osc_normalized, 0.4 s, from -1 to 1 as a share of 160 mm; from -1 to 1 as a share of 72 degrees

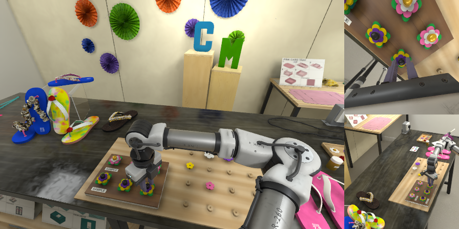R 533 222 65, 0 0 -100, 94 -33 0, 23. Base. Camera 254 30 555, 80 29 -53, 34 -94 0

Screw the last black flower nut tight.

[0.000, 0.000, 0.002, 0.000, 0.001, 0.703, 0.58, 0.000, 0.000, 0.000]
